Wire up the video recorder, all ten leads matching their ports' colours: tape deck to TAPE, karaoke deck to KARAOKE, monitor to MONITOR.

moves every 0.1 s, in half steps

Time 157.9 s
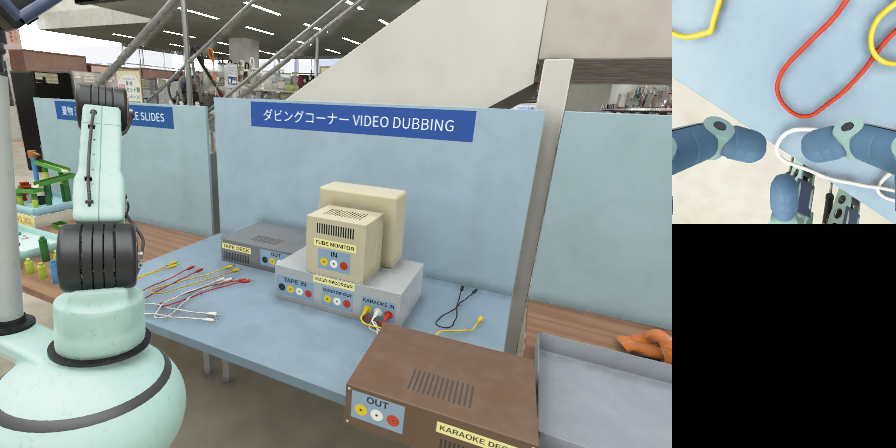C518 R340640530501600500596499472025t500479632i518510633m482511632e371512483

R494534502
R494542502
R494538502501500502500
R496524501
hold
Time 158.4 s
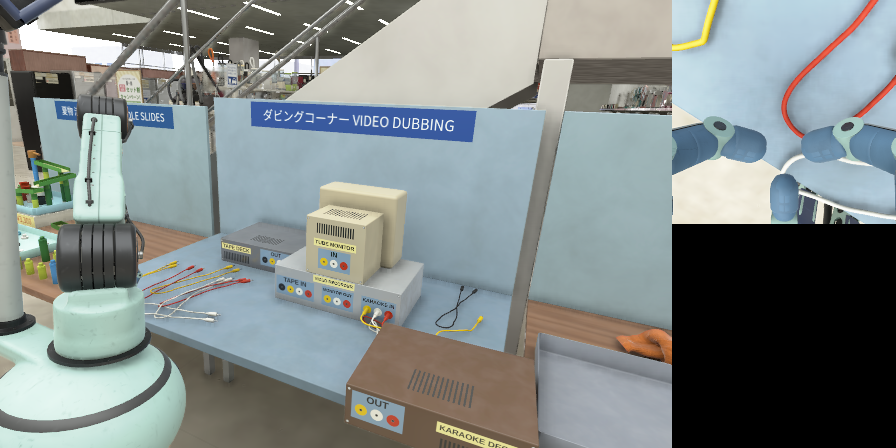C518 R339649531500600500596500472025t500479632i518510633m482511632e368518487

hold
hold
R498508504500510500500
R496516508500520500500
R493520510500524500500
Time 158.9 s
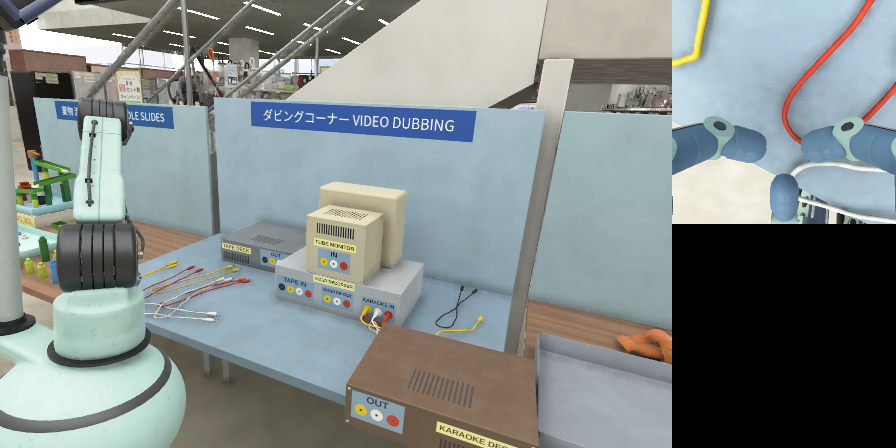C518 R338652532500600500593500463025t500479632i518510633m482511632e367520488

R493520510500520500500
R496524505500512500500
R501526502
R500524500
R500516500
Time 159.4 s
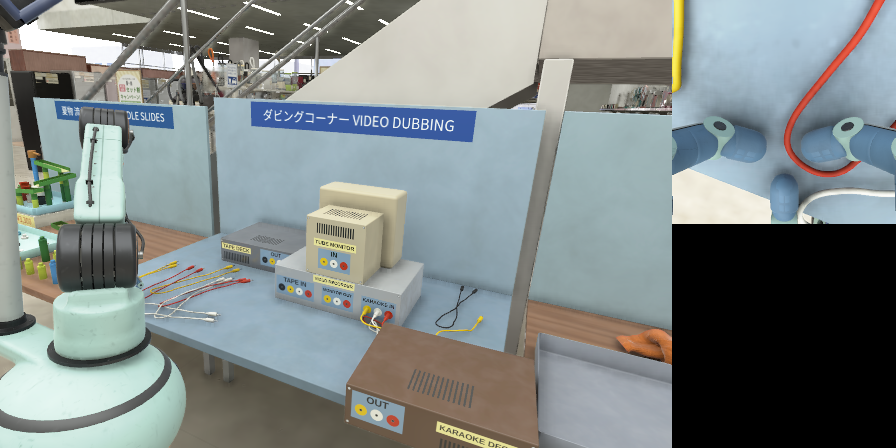C518 R337658533500600500590500456025t500479632i517510633m482511632e366525491

R500508500
hold
Ri501500500
Rt500505500i496497500m504498500
hold
hold
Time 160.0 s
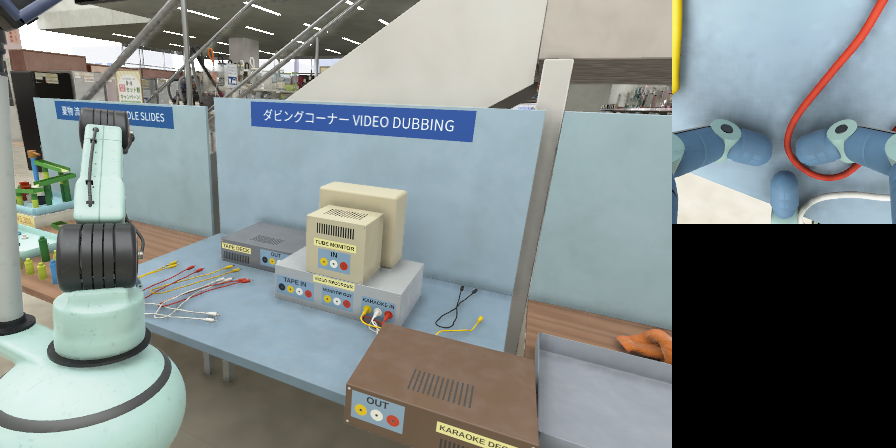C518 R337658533500600500590500456018t500483632i515508632m484509632e366525492

Rt500503501i496498501m504498501
Rt500503501i496498501m503498501
Rt500503501m504497501
Rt500504500i496498500m504497500
Rt500504500i496498500m504497500
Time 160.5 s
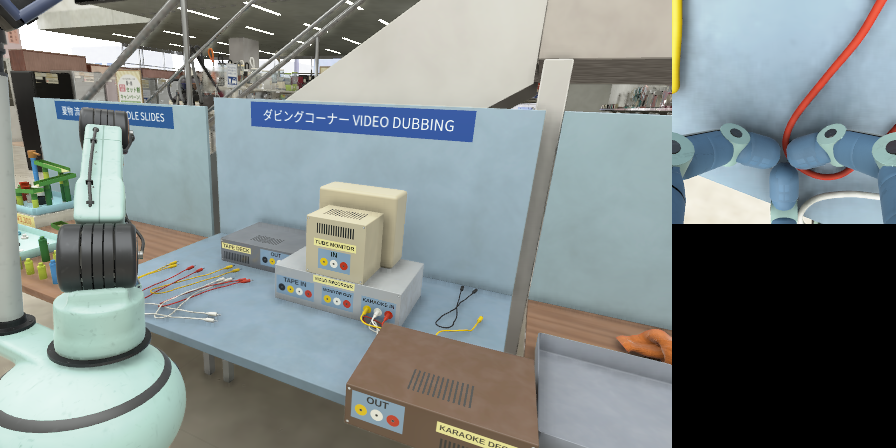C518 R337658533500600500590500456005t500489632i509505632m490506632e366525492

Rt500504500i496498500m504498500
Rt500504500i496498500m504498500
Rt500505500i496498500m504498500
Rt500503500i495497500m505497500
Rt500502498i497498498m503498498
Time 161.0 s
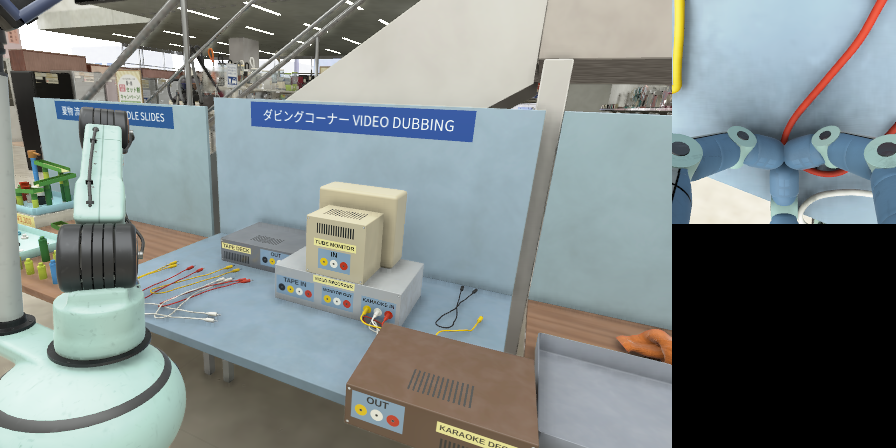C518 R337658533500600500590500456001t500492634i507504634m492505634e366525491

Rt500505496i494496495m507496495
Rt500508494i491495492m510494492
Ri490494492
hold
Rt500508495
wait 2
R502490503
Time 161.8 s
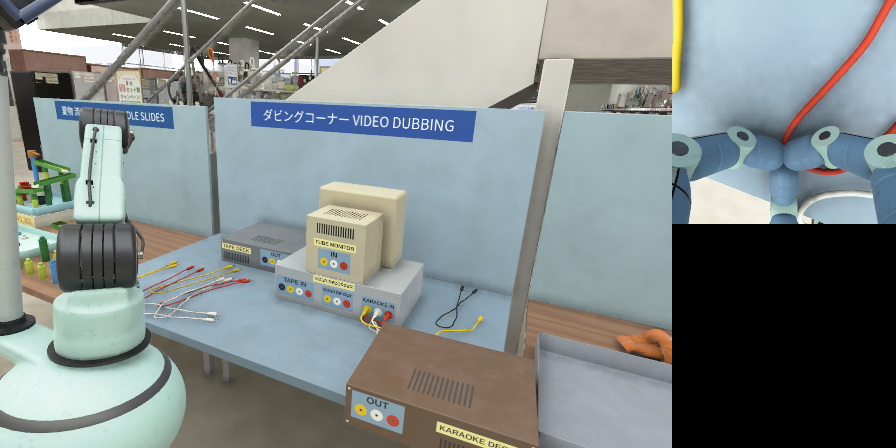C518 R337658533500600500590500456001t500492633i507504633m492505633e366525492

R506474508
R511452515
R514436519
R519420526
R522408531
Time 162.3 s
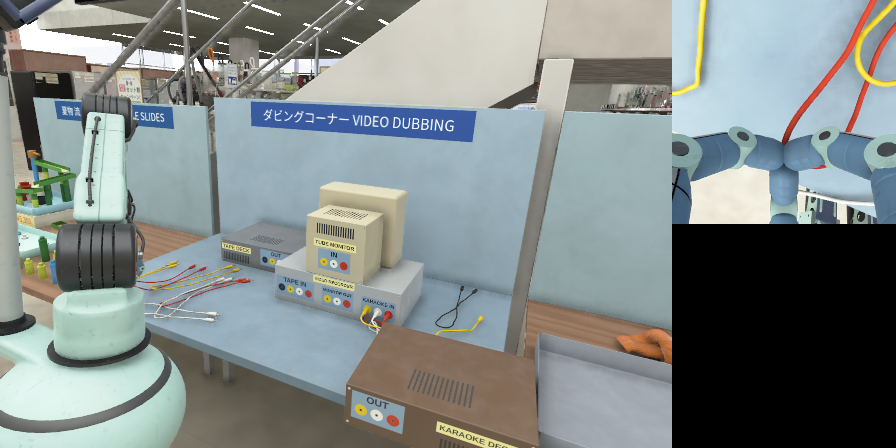C518 R341641538500600500590500456001t500492633i507504633m492505634e370517488

R526402536
R527404537
R528406539
R531406539
R529410536
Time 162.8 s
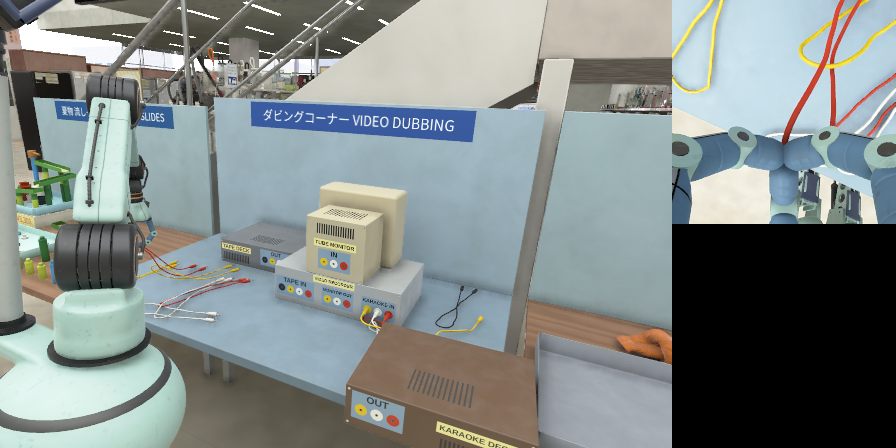C518 R349615548500600500590500456001t500492633i507504633m492504634e378507482

R529410536
R526416533
R523420528
R518426524
R514430519
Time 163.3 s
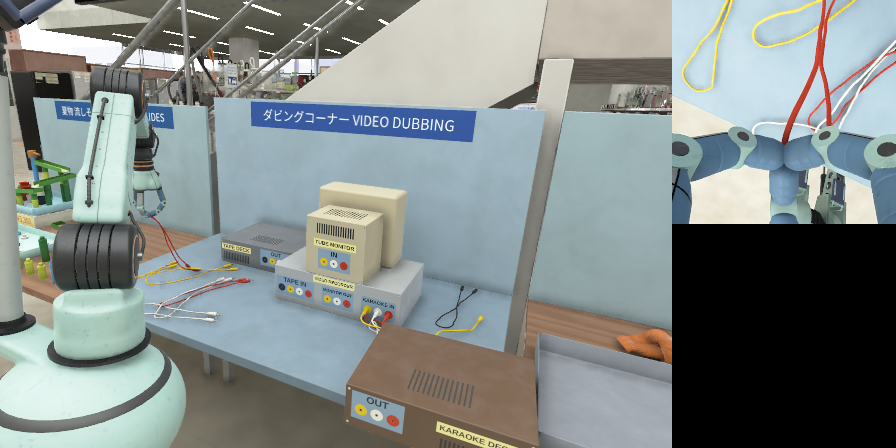C518 R355593556500600500590500456000t500492633i507504633m492504634e383504479

R511436515
R510440510
R508442507
R505442504
R503444500
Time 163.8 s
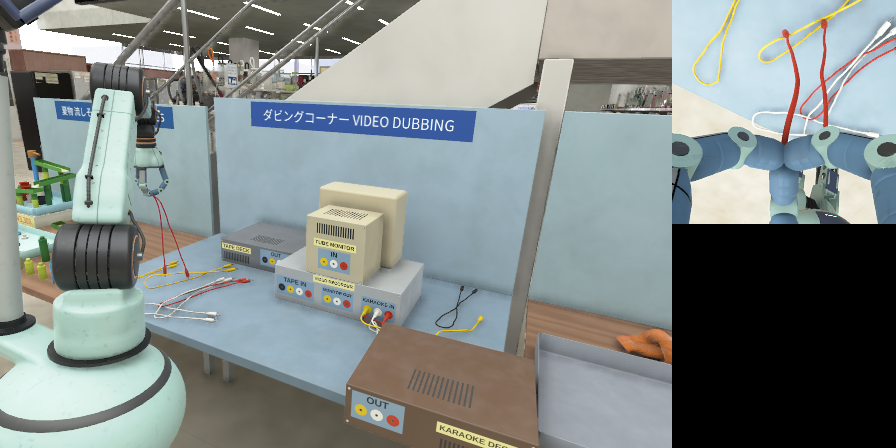C518 R357576558500600500590500456000t500492633i507504633m492504634e384502477

R503446498
R505444496
R504444495
R504448495
R504456495
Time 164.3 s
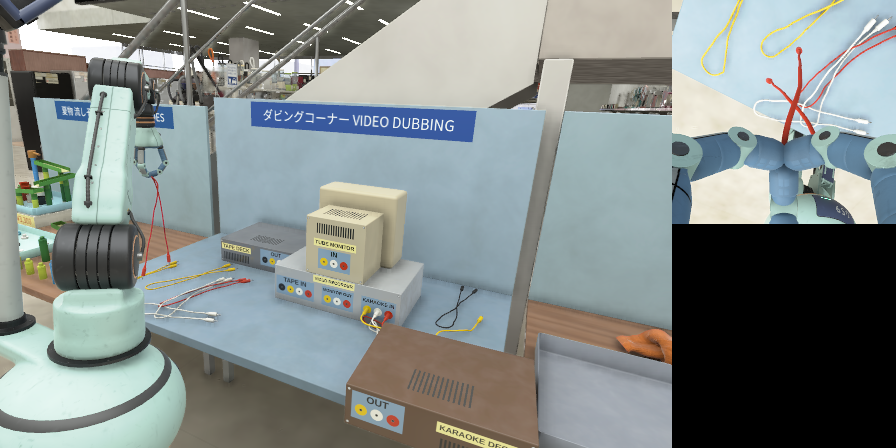C518 R358562556500600500590500456000t500492633i507504633m492504634e385500474

R503466498
R502476499
R502488499
hold
hold
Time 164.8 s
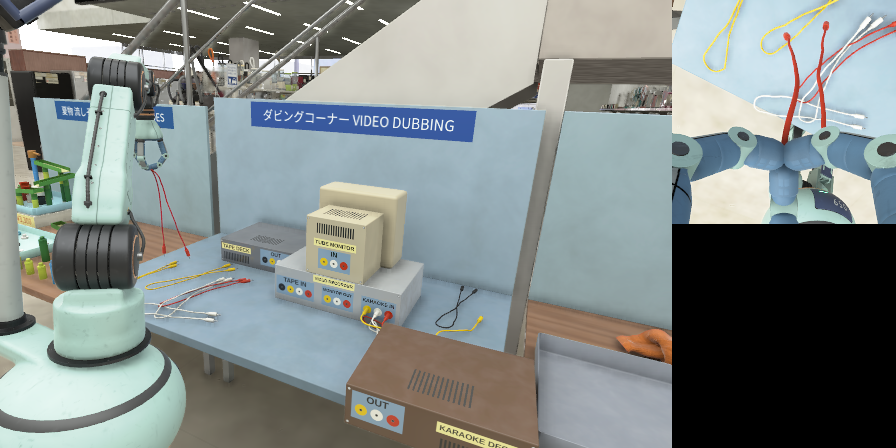C518 R359557556500600500590500456000t500492633i507504633m492504634e385499474

hold
hold
hold
hold
hold
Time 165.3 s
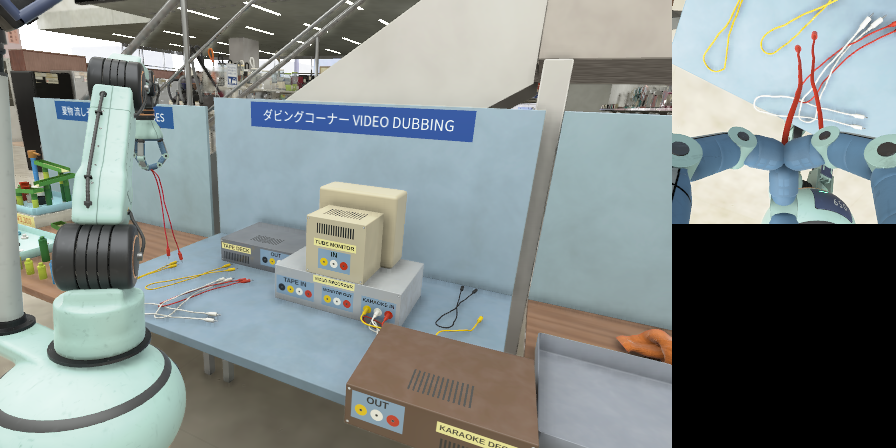C518 R359557556500600500590500456000t500492633i507504633m492504634e385499474

hold
R508500494
R516500488501498502500
R527500480501494502500
R536502474500492500500
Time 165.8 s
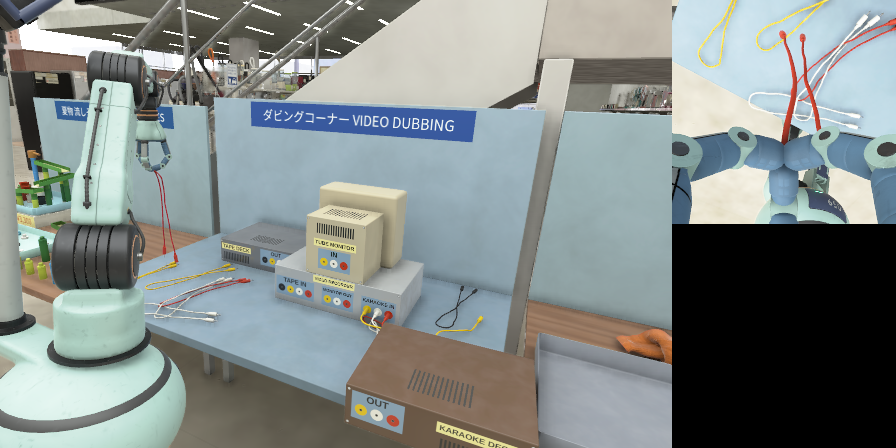C518 R363558553499600500591501458000t500492633i507504633m492504634e388497471

R545502467500490500500
R554502463500488500500
R566502454500484500500
R575504447499482498500
R584504441499480498500
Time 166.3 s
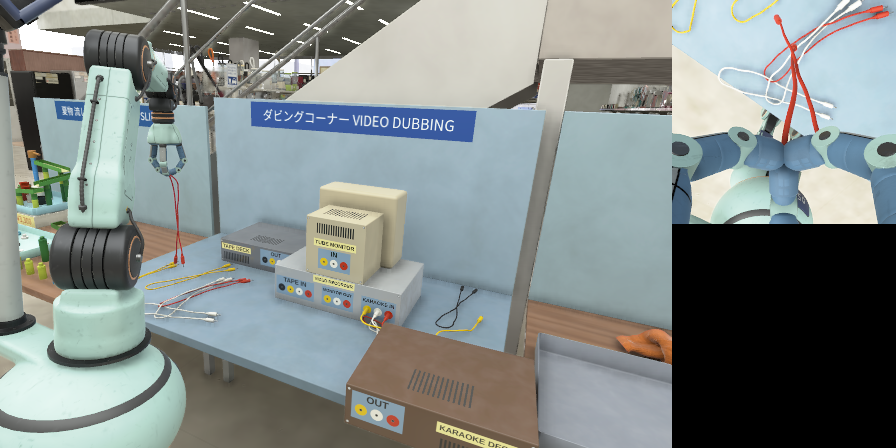C518 R380559541500600500596500471000t500492633i507504633m492504634e395489458

R591506438500478500500
R596506435500476500500
R596506438499476498500
R597508439499474498500
R598510441499472498500
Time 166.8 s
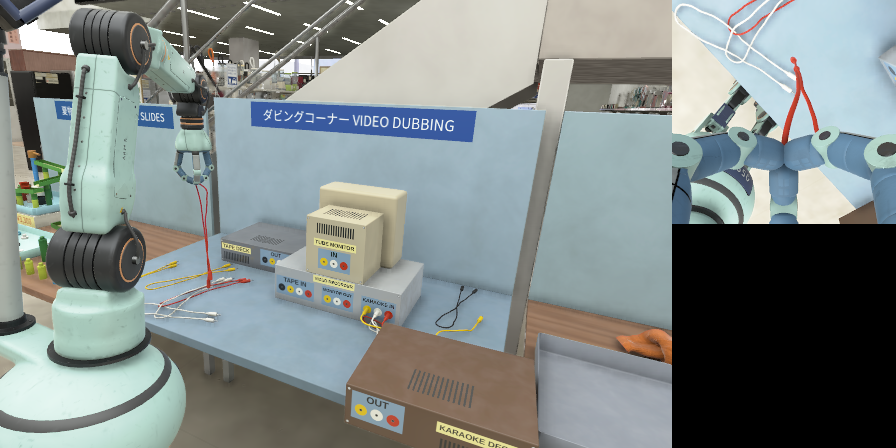C518 R407561524499600501600501494000t500492633i507504633m492504634e402482440

R598512441499472498500
R596516442499472498500m510494492
R593524447499474498500
R585532453499476498500
R581540455499478498500
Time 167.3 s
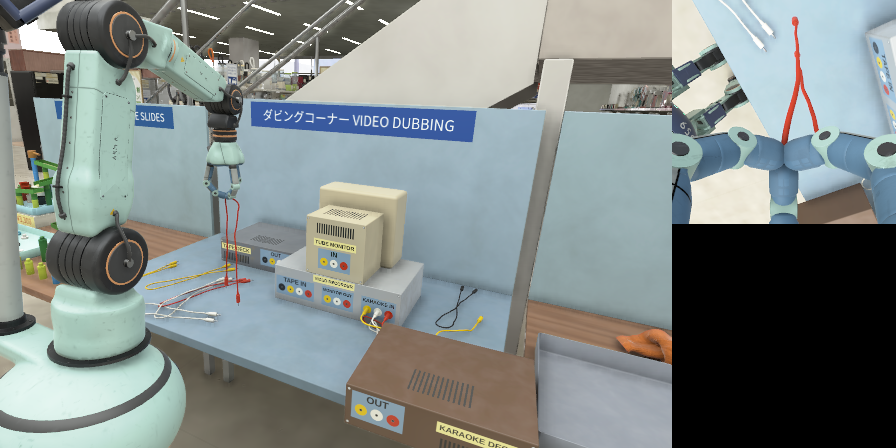C518 R432568509499600500598501519000t500492633i507504633m492504634e403481432

R574544459499482498500
R569552462500484500500
R564560463500488500500
R558566465499492498500
R551572468499494498500
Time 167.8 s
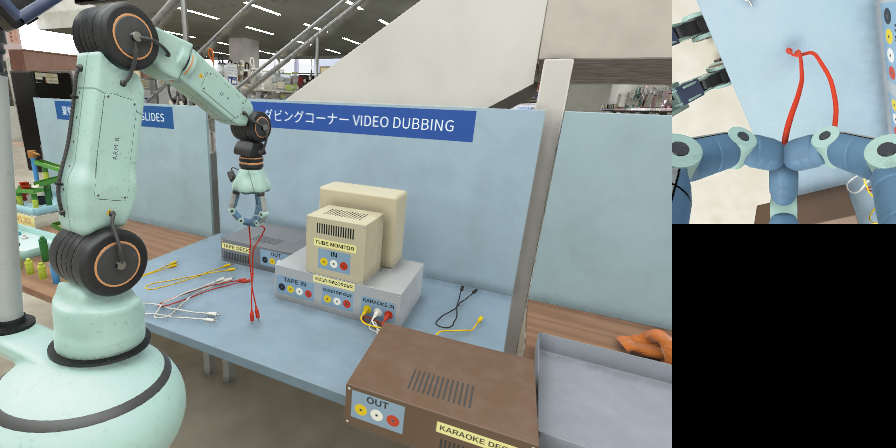C518 R449584499499600500595501530000t500492633i507504633m492504634e407482435

R549578469
R546578469
R546578469
R548580467
R550578466
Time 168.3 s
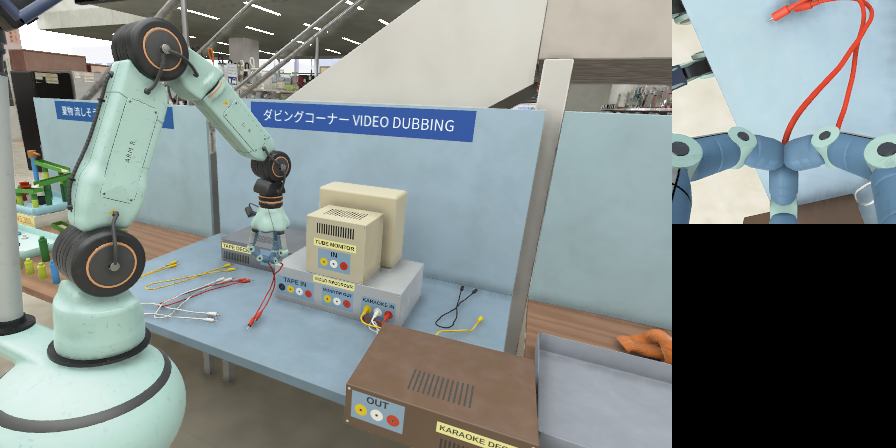C518 R462605491499600500595501531000t500492633i507504633m492504634e417485443

R550576463
R553578461
R555576460
R555574460
R555574460
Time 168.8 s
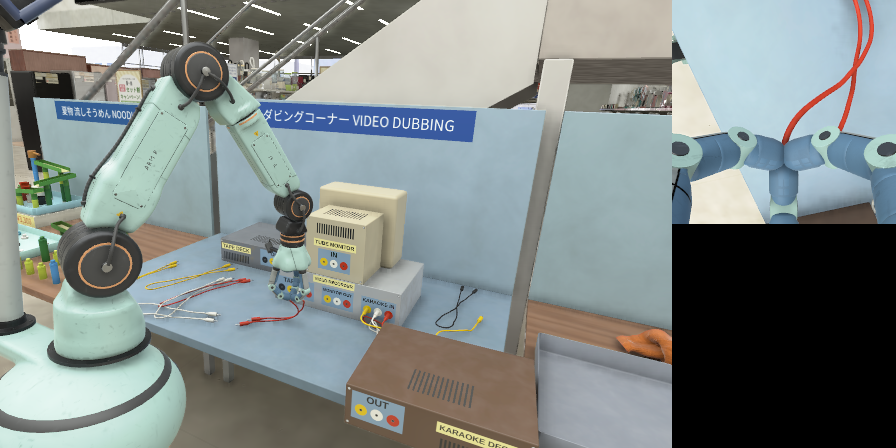C518 R477626481499600500595501531000t500492633i507504633m492504634e433493451

R557572459
R557570459
R555568460
R553566461
R548558465
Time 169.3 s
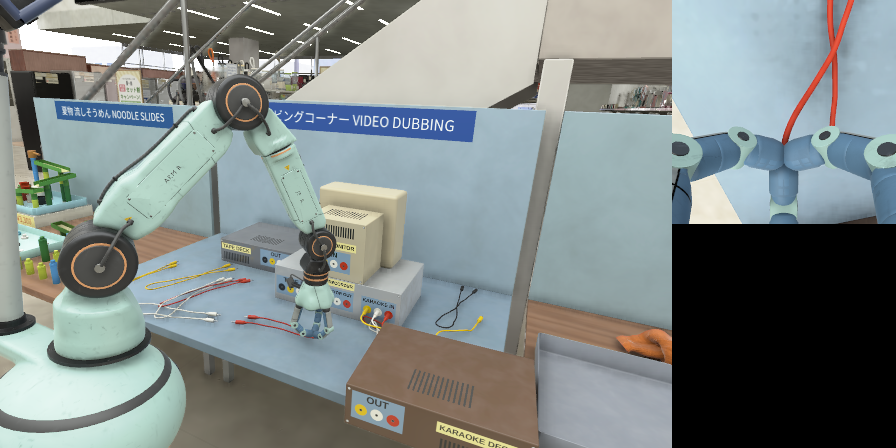C518 R491643471499600500595501531000t500492633i507504633m492504634e452506453

R542550469
R536542474
R531536478
R527530483
R519524486
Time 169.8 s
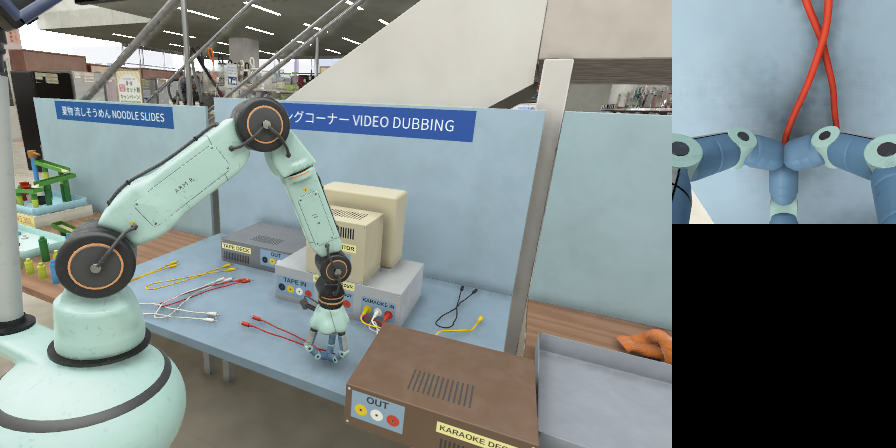C518 R501655464499600500595501531000t500492633i507504633m492504634e463516452

R513518491
R508512494
Rt500503496i495497495m505497495
Rt500494498i504502498m497502498
Rt500488499i510506499m491506499
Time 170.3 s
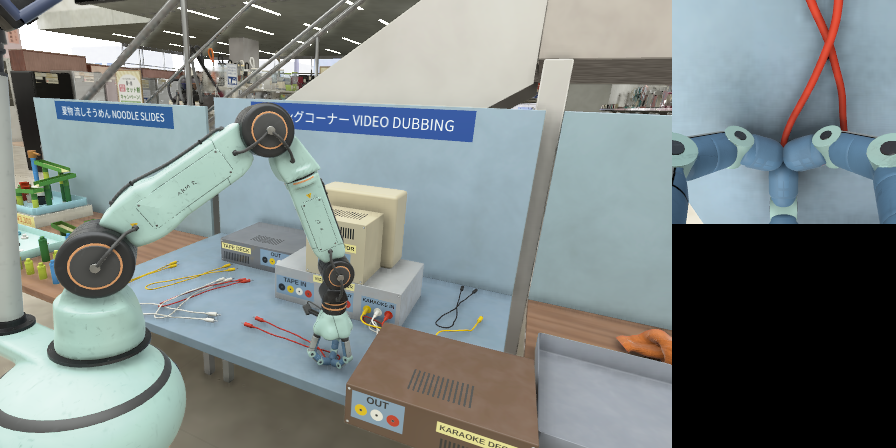C518 R503657463500600500595500531004t500489632i508505632m491505632e465518451

Rt500488500i511507500m489506500
Rm492505501
Ri504502501
Rm499501500
R498500501
R492498506t500501501
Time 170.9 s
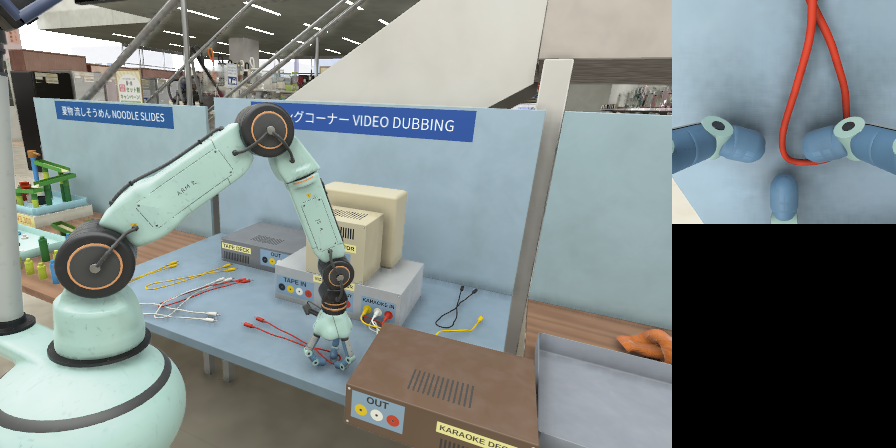C518 R503657463500600500595500531026t500479632i518510633m482511633e465518451

R485496511
R484488512
R486478508
R492460506
R497448502
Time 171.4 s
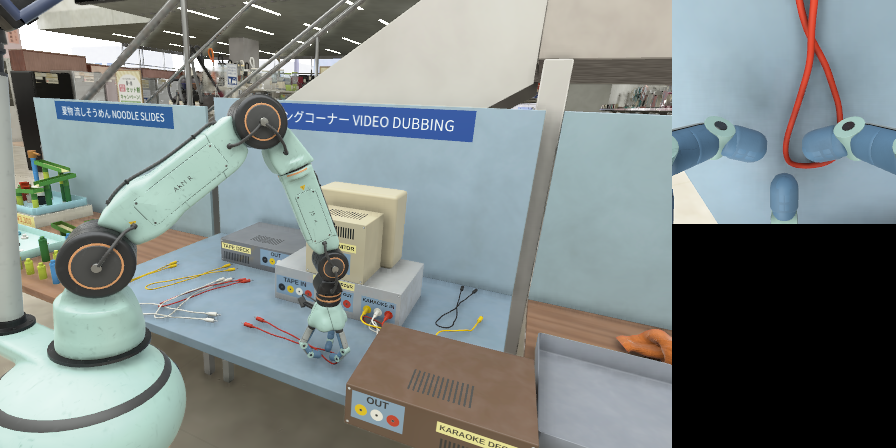C518 R499652465500600500595500531025t500480633i518510633m482511632e461514452

R498464501
R500488500
hold
hold
R488486507500486500500
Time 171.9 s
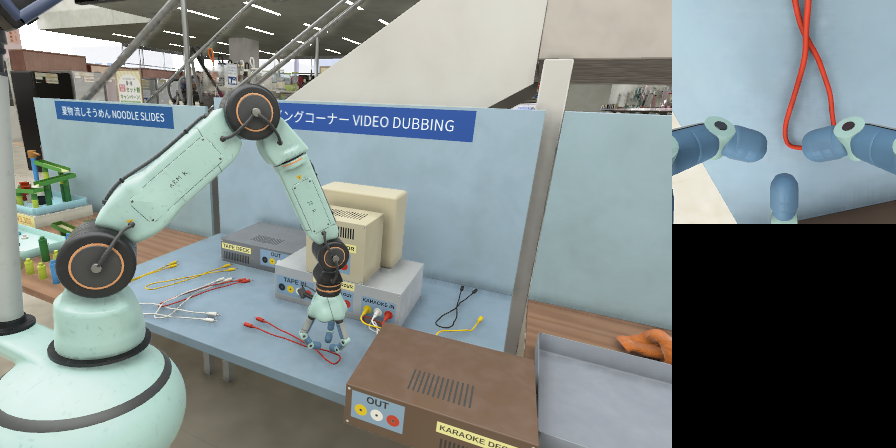C518 R499647465500600500595500531025t500480633i518510633m482511632e458510451

R475470516500468500500
R460462527500450500500
R448464533500438500500
R443476537501432502500
R444488536501428502500
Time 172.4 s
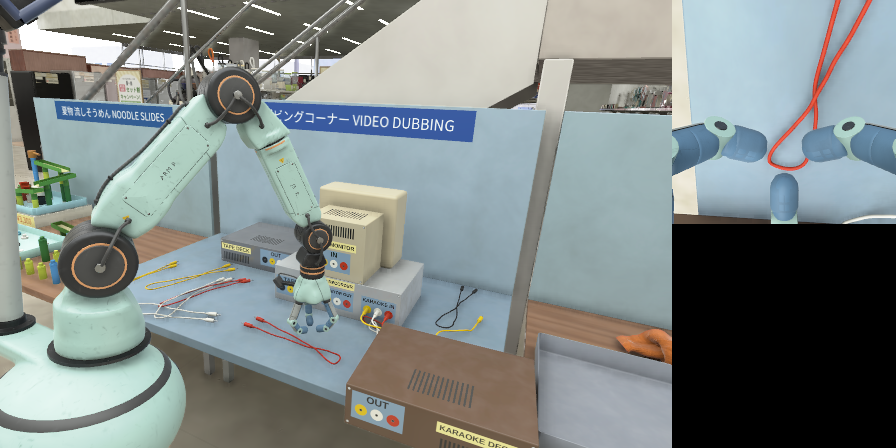C518 R488639472500600500570500571025t500480633i518510633m482511632e448503453

R447494536500428500500
R449498535500428500500
R448500533501428502500
R449500532501426502500
R450500534500428500500
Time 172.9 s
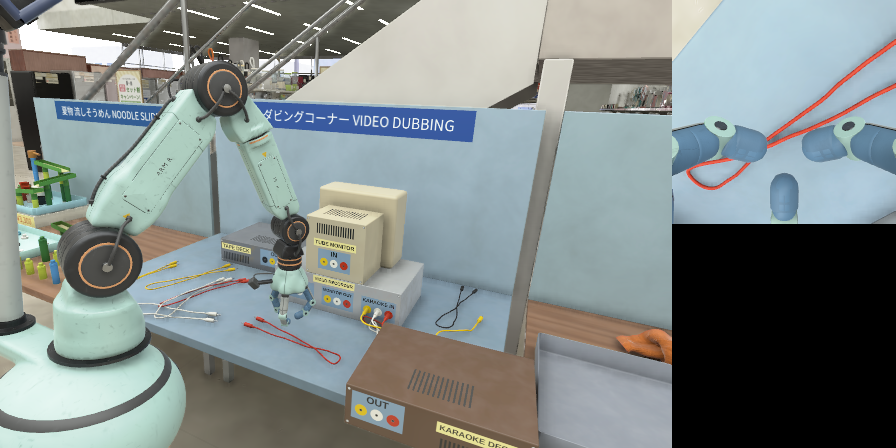C518 R473639481500600500509500600025t500480633i518510633m482511632e440500457

R450500534500428500500
R451500531501428502500
R451500531501428502500
R450500534500428500500
R446500535500426500500
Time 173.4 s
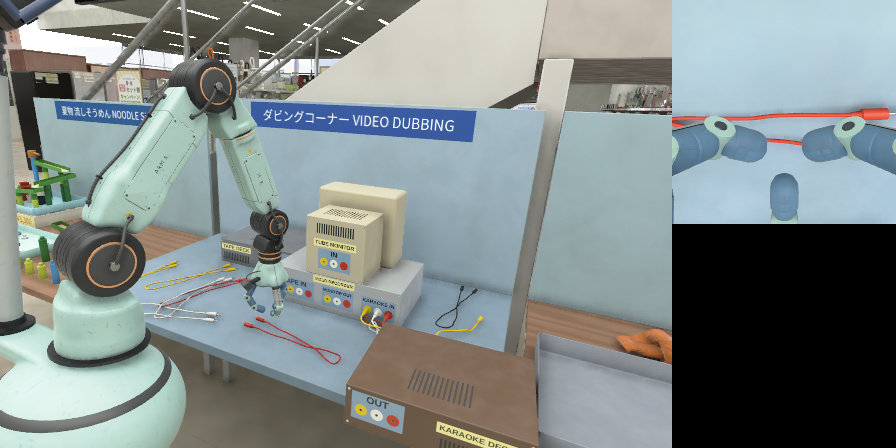C518 R460639490500600500443500582025t500480633i518510633m482511632e433499462

R444502536501428502500
R443508537501428502500
R443522537500430500500
R444534536500432500500
R463544524501450502500
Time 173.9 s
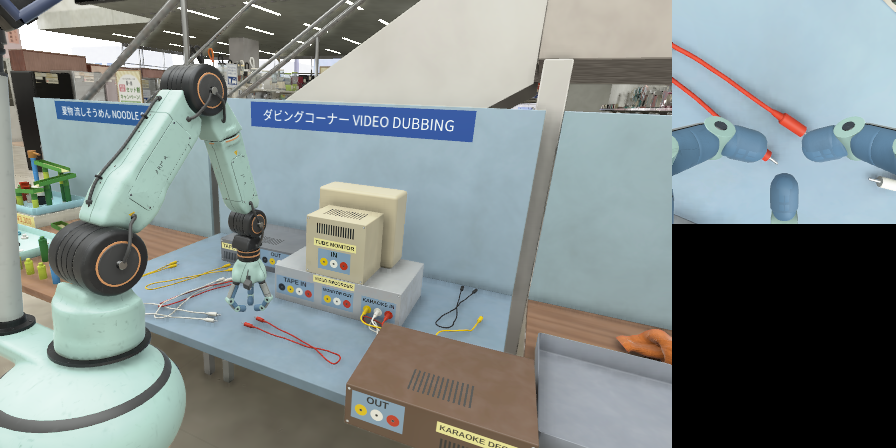C518 R444643500501600500404501529025t500480633i518510633m482511632e427501470

R485546511501468502500
R498530501
R500508500500496500500
hold
hold
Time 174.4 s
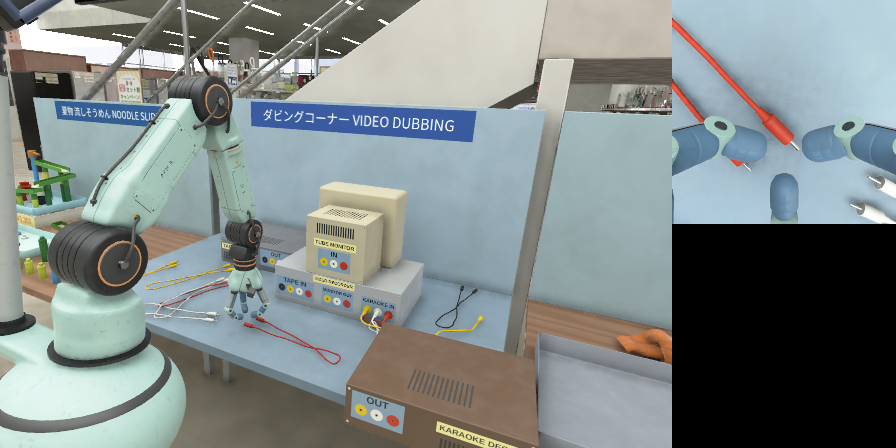C518 R442649501500600500401500514025t500480633i518510633m482511632e428506475

R511516502500504500500
R521532502500506500500
R517538503
R506534501
R500526500
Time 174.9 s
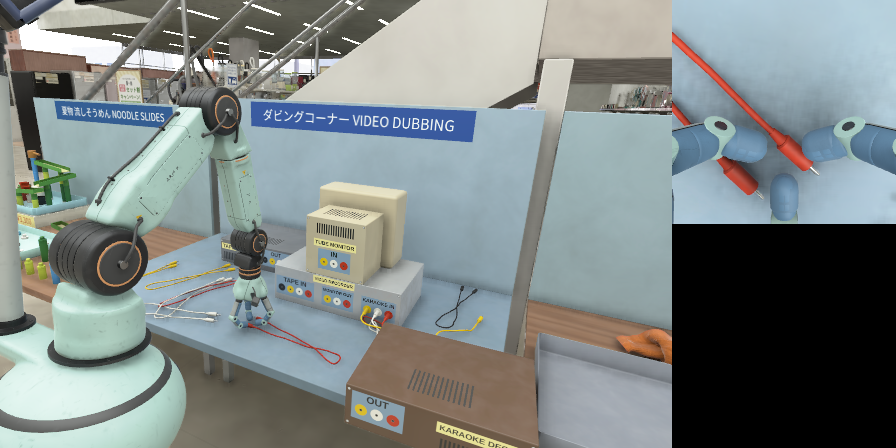C518 R445656502500600500401500517025t500480633i518510633m482511632e432512479

R500518500
hold
Rt500499500
Rt500504500i496498500m504497500
hold
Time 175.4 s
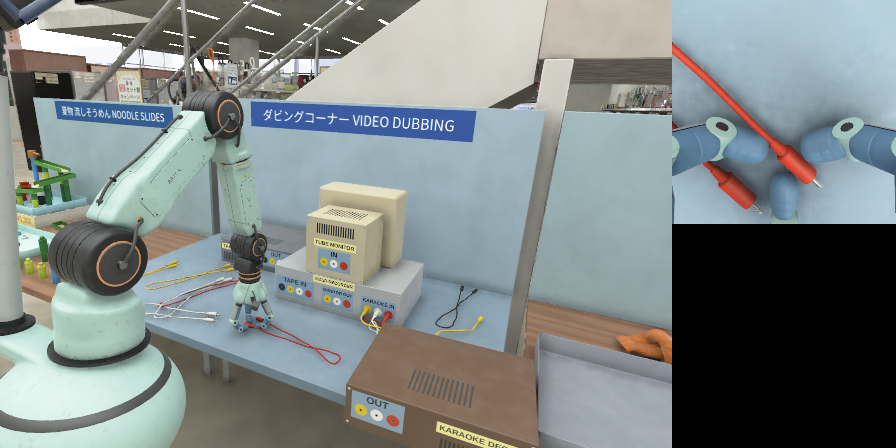C518 R445658502500600500401500517021t500482632i516509632m484509632e433513480

Ri496498500
Rt500503500i496498500m504498500
Rt500503501i496498501m504498501
Rt500504500i501500500
Rt500504500m499501500
